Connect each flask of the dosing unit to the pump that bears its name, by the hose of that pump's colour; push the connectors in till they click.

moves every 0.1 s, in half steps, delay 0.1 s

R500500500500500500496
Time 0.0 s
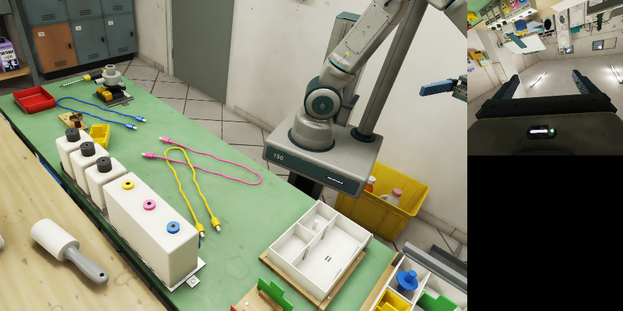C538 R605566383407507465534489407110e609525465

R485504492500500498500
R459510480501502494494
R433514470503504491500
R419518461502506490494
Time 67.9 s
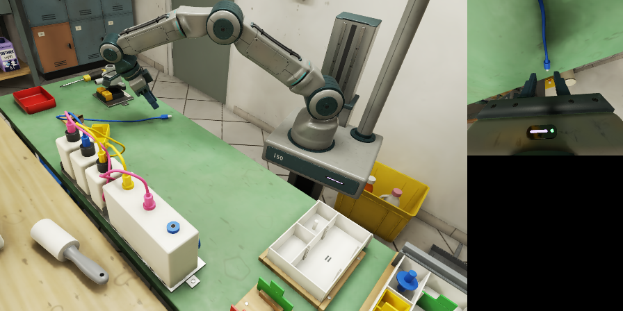C538 R443650500548586516467500594035e498568482

R505514507
R503506504
R498502500
hold
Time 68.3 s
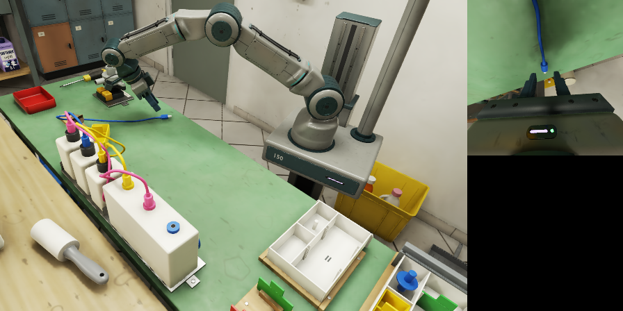C538 R444652502548586517467500594035e497569482

hold
hold
R517520504500500500495
R529540508500502500493
R527546508
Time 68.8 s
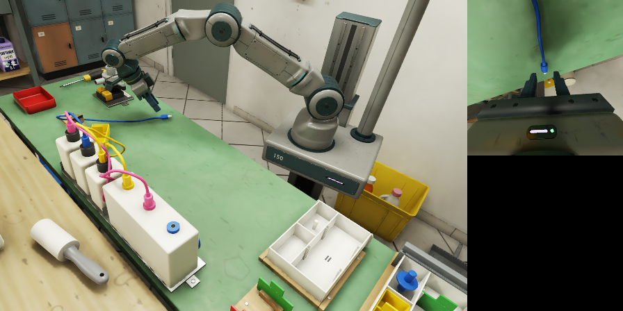C538 R446655502548586517467500594028e498568482

R515542504
R506534501
R502524502
hold
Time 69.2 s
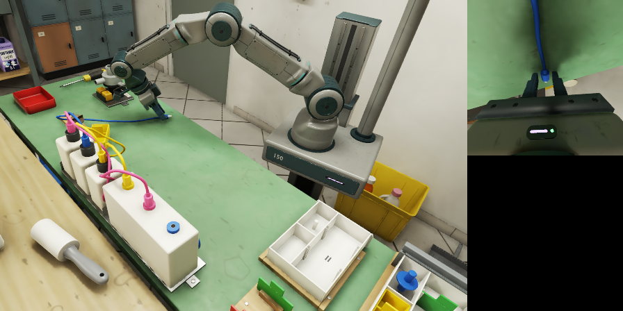C538 R449663503548586516468500595028e497569483

hold
R500502500498500500472
hold
R500502500500500500500
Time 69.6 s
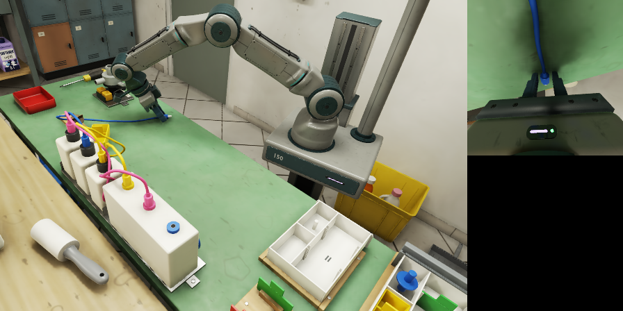C538 R449664503548587516468500595018e497569483

hold
hold
hold
R486490498
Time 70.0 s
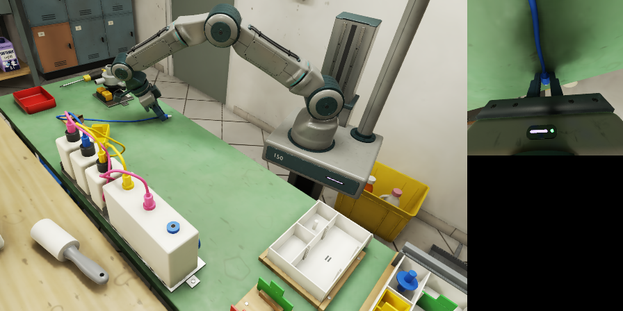C538 R449664503548586516468500595017e497569483

R467480499498500502500
R447480498497496509500
R433486500496490513500
R427492499494488515500
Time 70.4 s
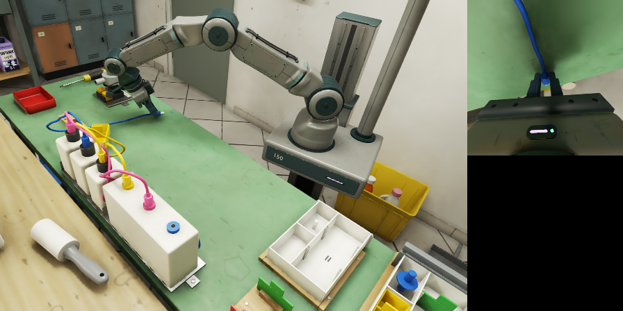C538 R439660503543589516465500593017e495574483

R425494499494490515500
R425494499492490517500
R427496499491490520500
R433494498487490524500
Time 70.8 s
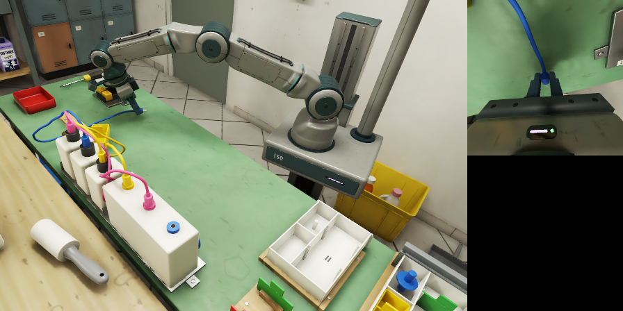C538 R422659502530594513457501590017e490585486

R439494497486490528500
R443492496485492533500
R441490495483492533500
R441490497482492531500
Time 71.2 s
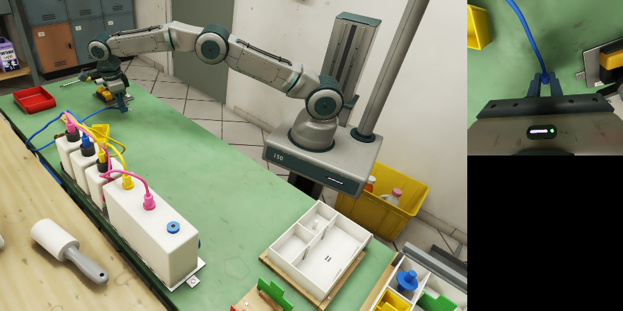C538 R409658501508600503451501587017e491585489

R443492496482492531500
R451492497486492526500
R459492496487494522500
R467494497490496518500
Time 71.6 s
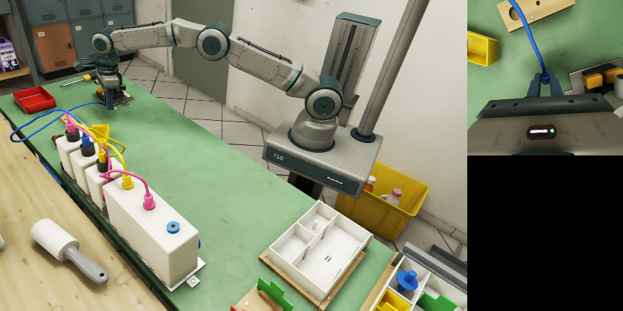C538 R398656500489599492446501584017e491585494

R478496499494496513500
R488498500497498507500
R496500501498500502500
R500500500
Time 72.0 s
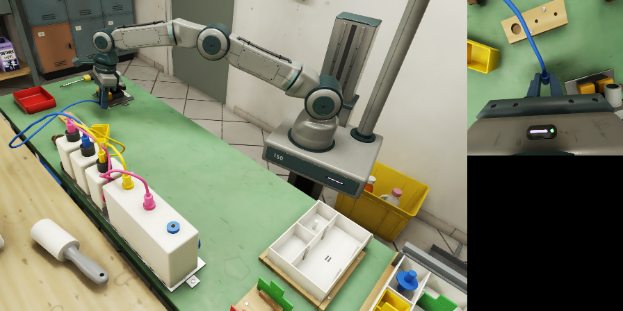C538 R395656500483598488445500583017e492586495

hold
hold
hold
hold
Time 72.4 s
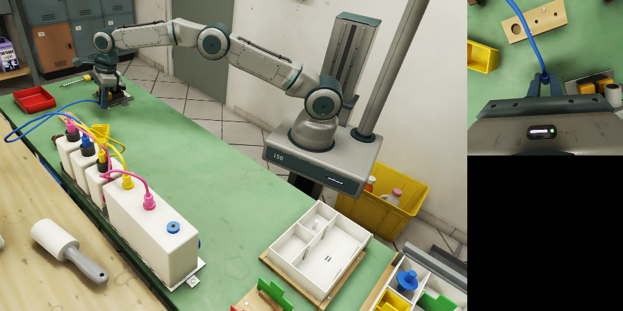C538 R395656500483598488445500583017e492585495

hold
hold
hold
hold
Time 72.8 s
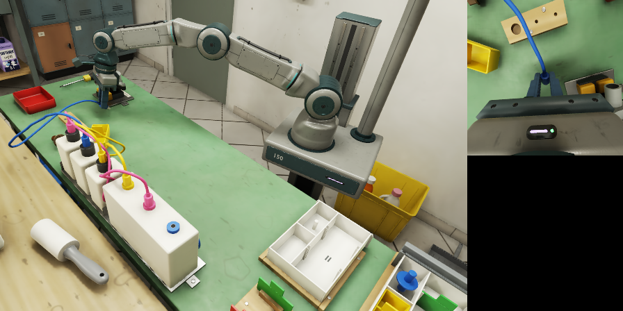C538 R395656500483598488445500583017e492585495

R506472497499500504500
R509440495495500507500
R515412494493498509500
R515404492492498511500
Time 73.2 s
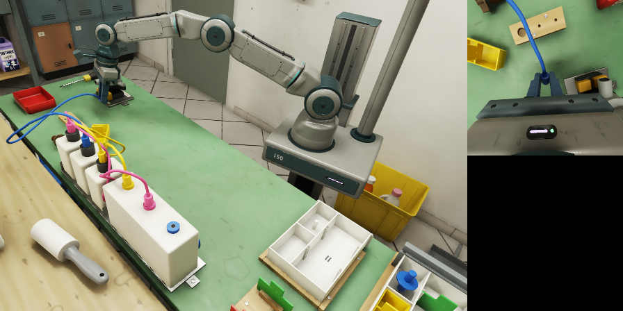C538 R397645499479597485444500583017e496575496

R517394491490498512500
R519390491490498514500
R519390489490498514500
R520390487490500514500
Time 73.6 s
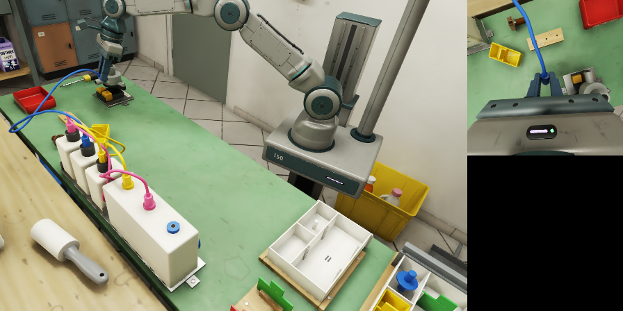C538 R401622497469593478443501582017e506560498

R525394480490500514500
R534398471490498514500
R542406457490498514500
R549416446492498513500
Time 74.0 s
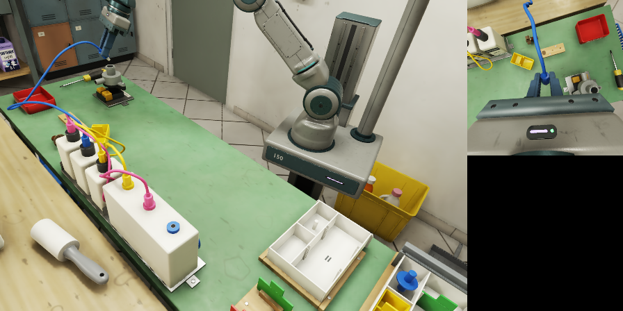C538 R407600491460587471443501582017e518546498

R557432435492498513500
R562448426490498512500
R565464420490498512500
R567476417490498514500
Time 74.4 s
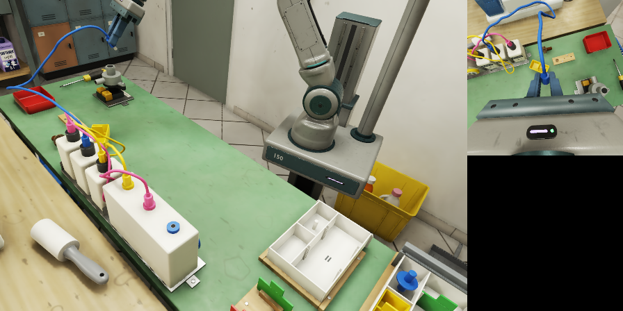C538 R420588476452581465442501582017e536532492

R568484413490498514500
R568488413490498514500
R566494413490496514500
R566496411490496514500
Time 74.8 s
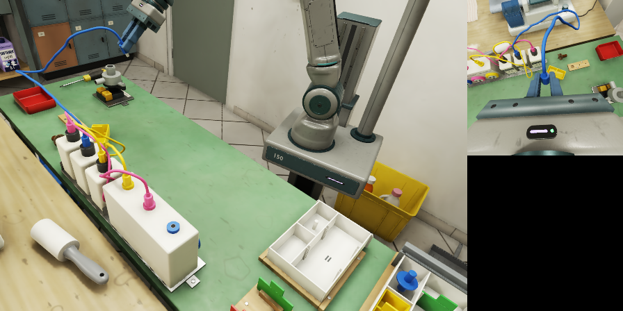C538 R435585458444572459441501581017e554524485

R565500409490498512500
R565502407490498512500
R561506408490498514500
R559508408490498514500
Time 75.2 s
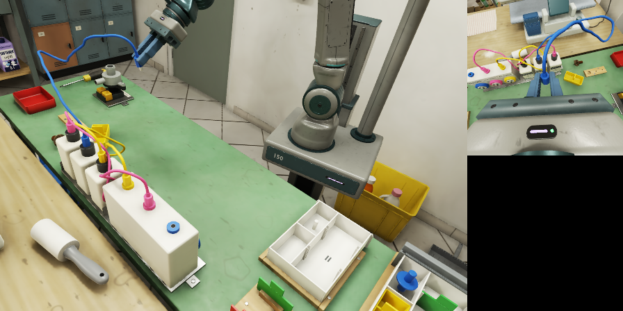C538 R449586438438563453440501580017e568521478

R559512404490498514500
R555514407490498514500
R546514418492498511500
R536514430493498509500
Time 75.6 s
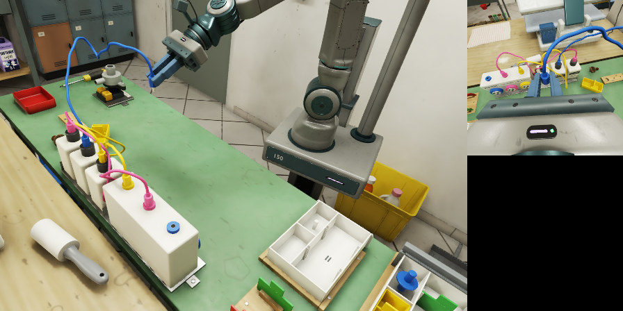C538 R461589419433554449439500580017e576521474

R531514437493498509500
R530514443
R529514447496500503500
R525514448
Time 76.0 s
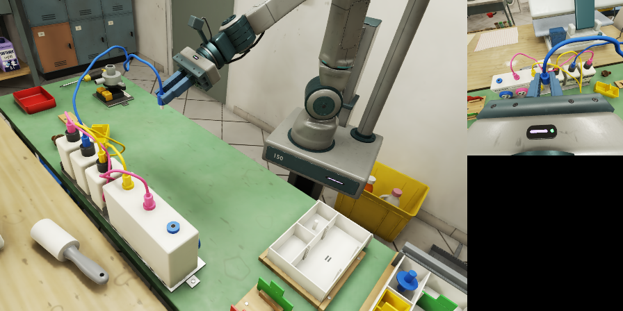C538 R468592406431549447439500579017e576521473

R520514455498500502500e492500489
R515510467
R511508478
R509504480
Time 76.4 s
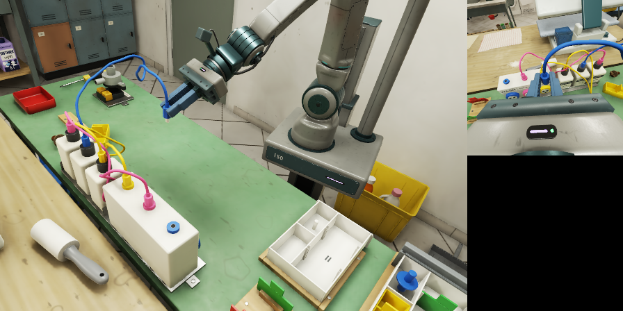C538 R471595399431548447439500579017e575521471

R508502483e497500494
R508504483e502500488
R508506483e502502484
R508506483
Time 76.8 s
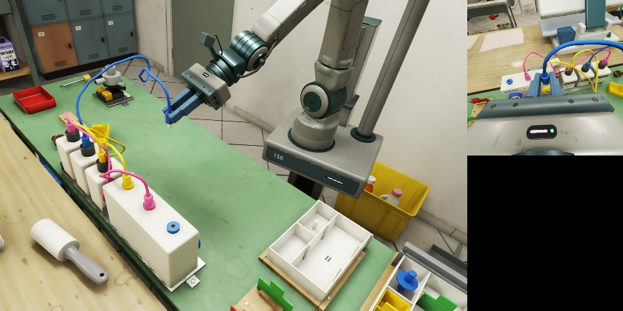C538 R473595396431548447439500579017e575521469

R508506483
R508506483
R508506483
R510504484
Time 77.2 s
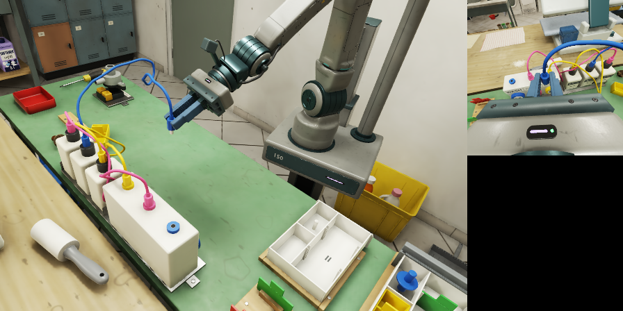C538 R474597392431548446439500579017e577521465

R512508474
R524518442e530514427
R533528412e547528392
R537534397502500500500e551540381
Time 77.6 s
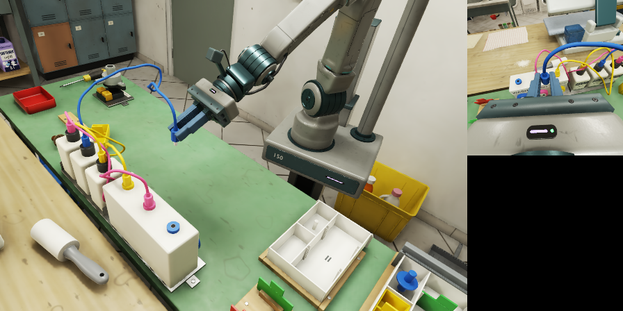C538 R479600381431548447439500579017e583524450

R527534397e542546389
R509532400500498498500e525552395
R498536405e510554403
R492544422e505556414
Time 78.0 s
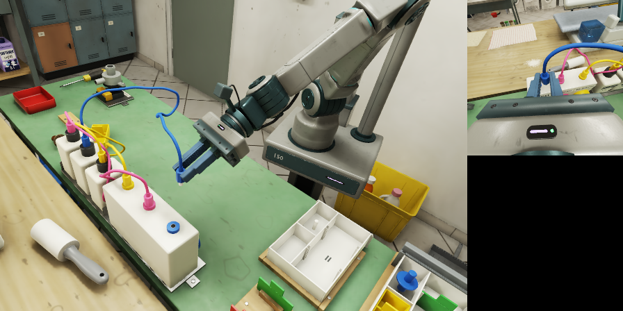C538 R482607359431549446439500579017e589535427

R490548447e509556424
R494544475e515552439
R499538492500500500500e518542455
R500526500e514530472
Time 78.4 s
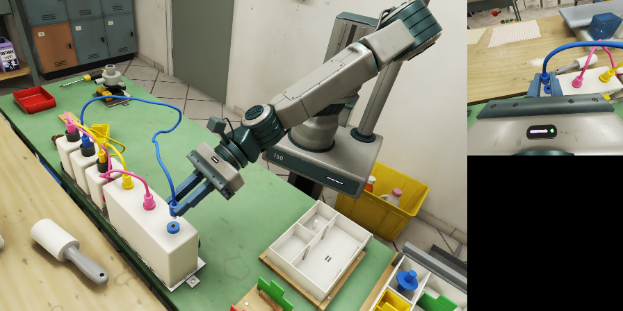C538 R480616352431548446439500579017e592546414

R500514502e511520482
R500506502e508512489
Re507508493
R500502500
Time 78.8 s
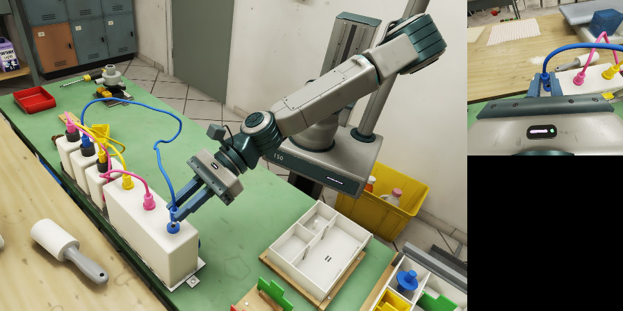C538 R480618352431548446439500579017e594550411

hold
hold
hold
hold
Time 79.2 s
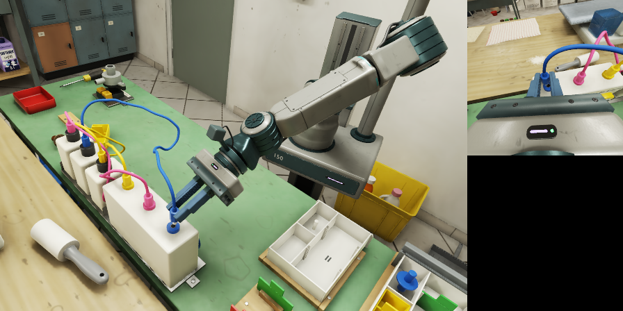C538 R480619352431548446439500579017e594550411

hold
hold
hold
hold
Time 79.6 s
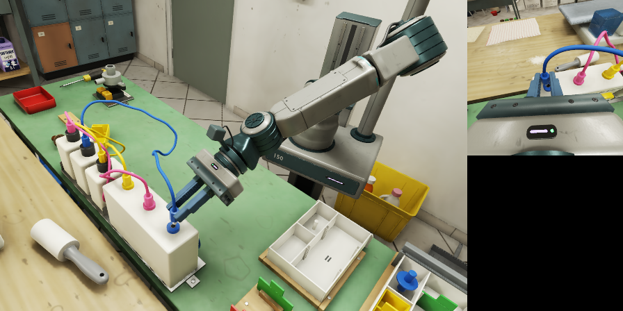C538 R480618352431548446439500579017e594550411

hold
hold
hold
hold
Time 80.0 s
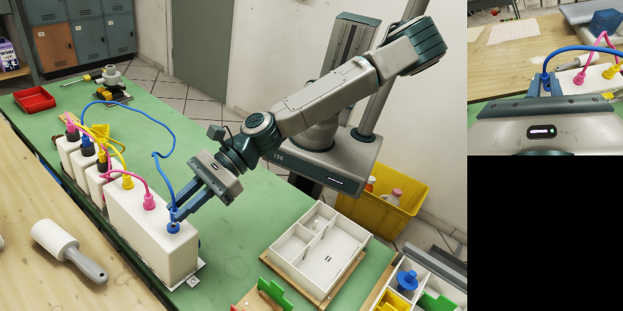C538 R480618352431548446439500579017e594550411

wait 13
R498502500
R496504503500500498500
R494504503
R496502503
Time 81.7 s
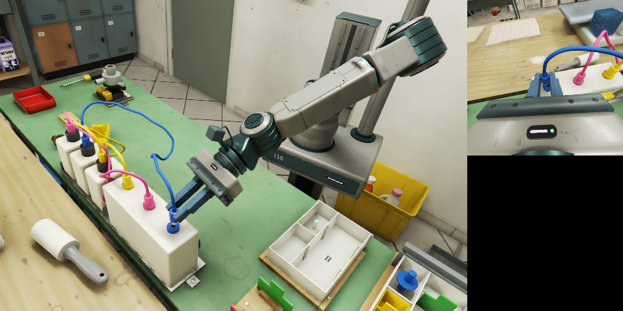C538 R480619352431549446439501579017e593550410

R498508500
R500514500
R500518502
R500522502
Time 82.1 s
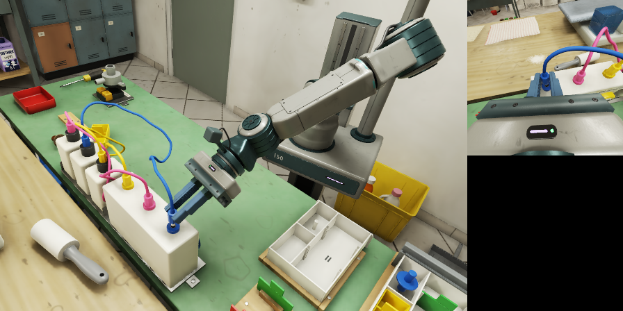C538 R479621352431549446439501579017e593552408

R500526500
R500536498
R500544498
R500552498
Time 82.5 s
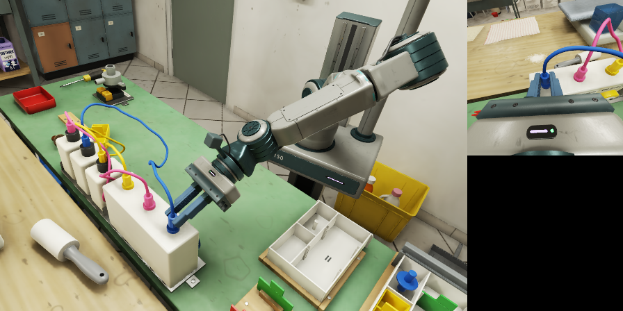C538 R479623352430546445439501579017e596558404

R500556498e501530478
Re498518486
R502534498
R500518498
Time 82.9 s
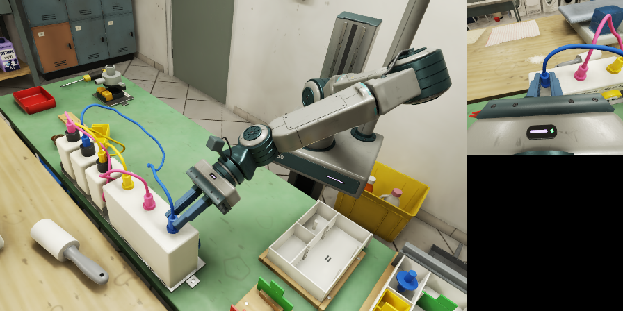C538 R479625352429544444439502579017e598562401

R500506498
R500496500
R500494500
hold
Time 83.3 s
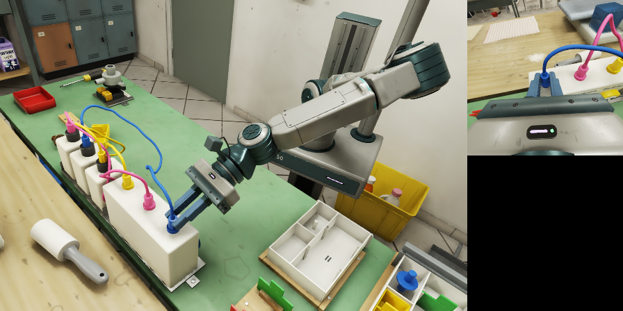C538 R479625352431548446439501579017e596558404

hold
R502492500
hold
hold
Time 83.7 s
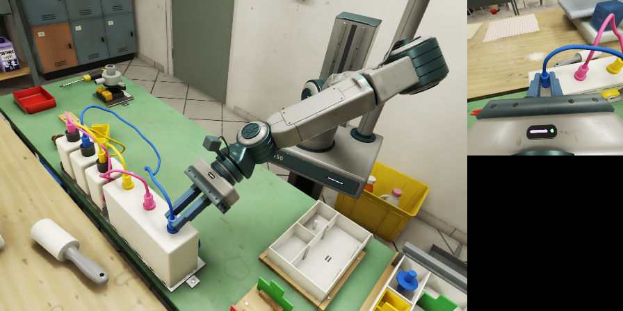C538 R479625352431549447439501579017e595557405

R500496500498500500515
R502494502
R518486515
R537472529
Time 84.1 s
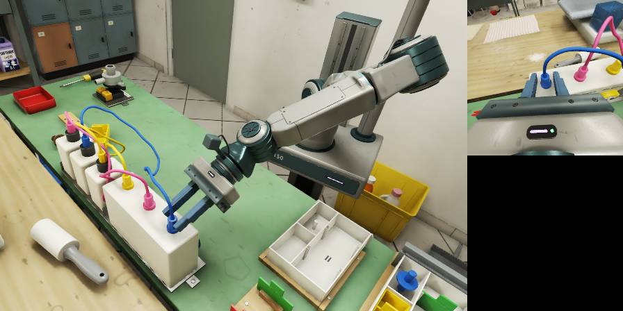C538 R480624352431548446439501579032e597555406

R555456542500498500500e543450558
R562446549500496502504e546438578
R565440553502490502500e542432595
R567436555502482502500e532430608
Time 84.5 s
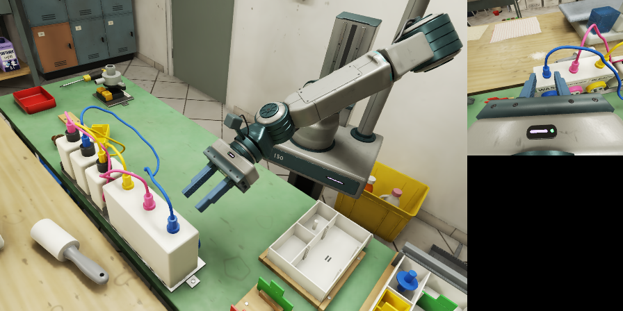C538 R492614362432548444437501578036e606543422

R564436561502478502500e521428626
R557438568502478502503e513436631
R542442579504478501500e505448631
R525448587506478501500
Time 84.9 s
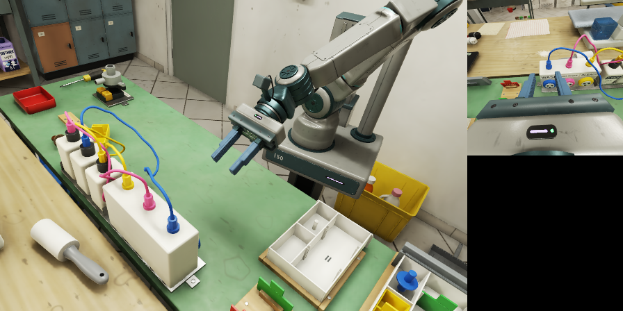C538 R505600375441549435426499567039e610529450

R502460595506480501500
R482470598509480503503
R464478596510480502500
R452484596510480502500e459486512
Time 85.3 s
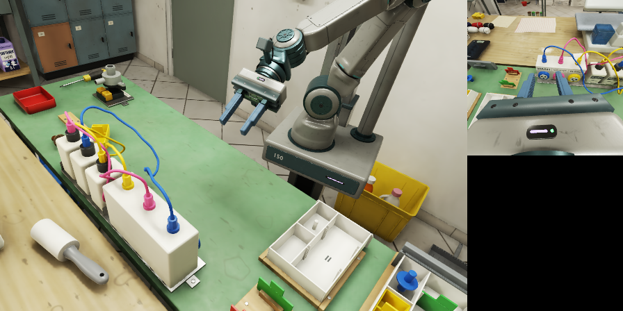C538 R504593395452552429416495554042e608526463

R443490595510480502500e443482511
R441492592513480504504e432482518
R441492590515480504500e427484525
R441492590515482504500e425486529
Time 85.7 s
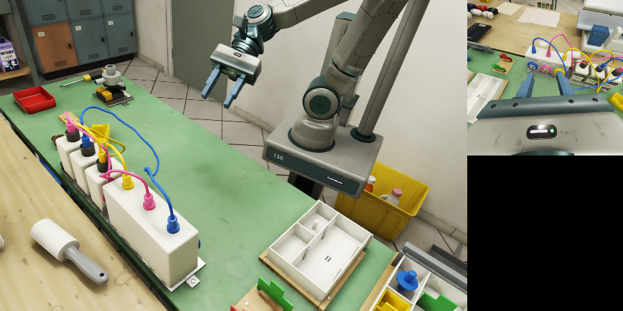C538 R493590415461557427409489540046e594522466

R439494590515482504500e426490535
R438496588517482506503e425494539
R434500585519482505500
R429502579519482507500
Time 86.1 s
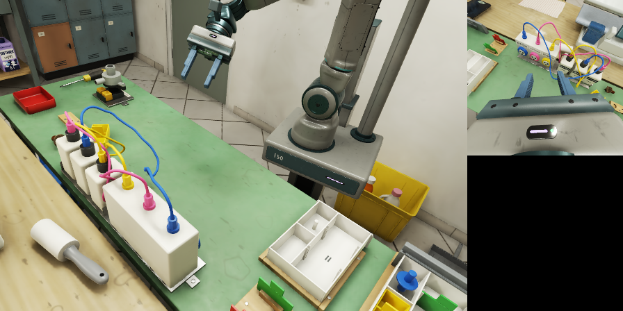C538 R479589434470564429405482524049e577520475

R420508575519482507500
R415514567521482507503
R412520558524484509500
R408526548524484509500
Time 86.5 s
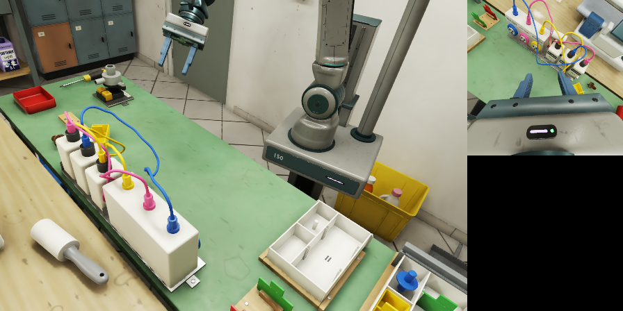C538 R462592450476573436403475507052e558523486

R404532536524484511500e405534540
R401538529526484510504
R400540521528484512500
R402544510528484512500
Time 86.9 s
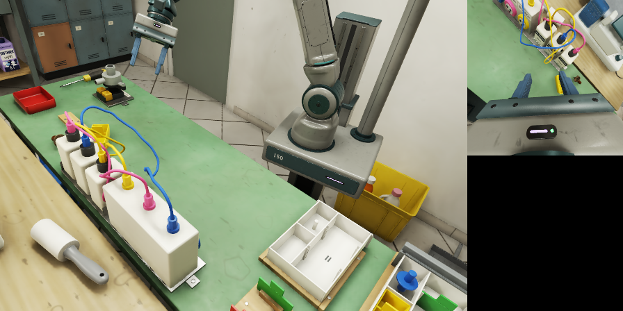C538 R441599457479583448406469489056e537532492

R402546505528484514500
R401546503528484514500
R403546500531486516500
R405546500531486516500
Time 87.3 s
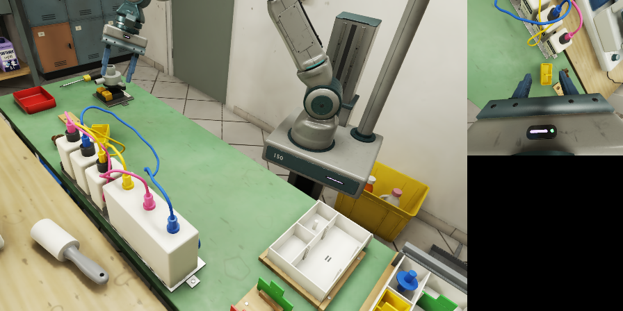C538 R420610459477590464411465470056e518544489

R409544501531486516500
R411542501531486516500
R413542501531488518500
R417546498531488518500
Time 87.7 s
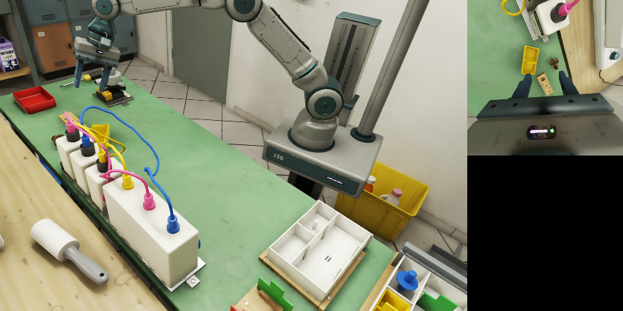C538 R400619459469594482420465452056e504559480

R427554497531488518500
R436562491531488518500
R452568487531488518500
R463570483529488516500
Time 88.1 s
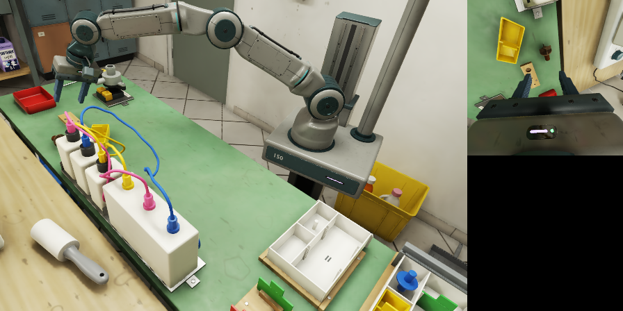C538 R385632459459591501429469437056e495573471

R475566483522492513500
R486560486514496510500
R492546489507498507500
R495532493
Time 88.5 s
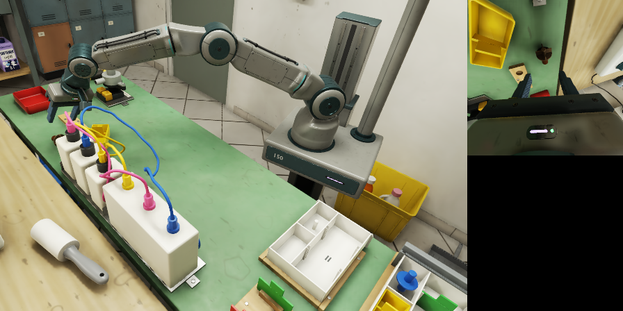C538 R380646456451586511436473429056e494578465

R495518495
R498508498
hold
hold
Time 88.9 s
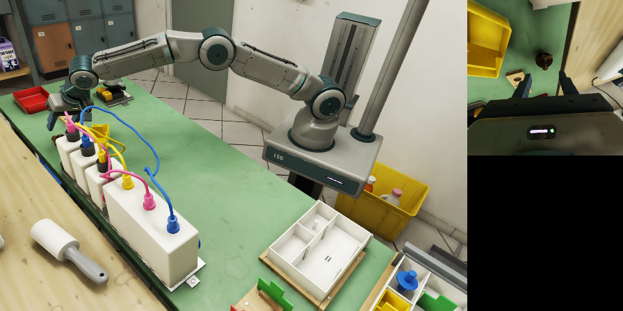C538 R379650455450586511436473428056e493580465

R495522495500500500497
R491544491
R490552489
R491540491
